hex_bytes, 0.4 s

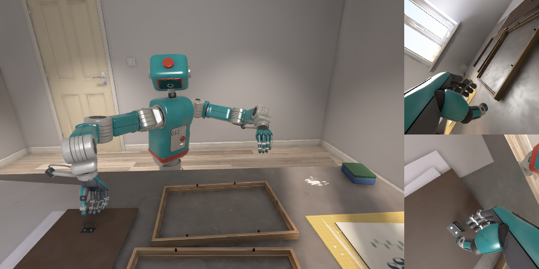R -291 333 414, -4 84 -54, 5 54 84, 22, tips 10 15 82, 14 47 83, 3 47 83, -8 47 80, -18 49 72. L 189 284 641, -7 91 -41, 17 42 89, 27, tips 10 -12 82, 13 -49 83, 2 -49 82, -8 -49 81, -18 -50 72. Camera 385, -1 32 95, 100 3 0

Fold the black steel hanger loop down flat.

7E36F28E98D87F380BA868008008008008008008008008008008008008008008007F9800804800800800949800800800800800800800800800800800800800800800
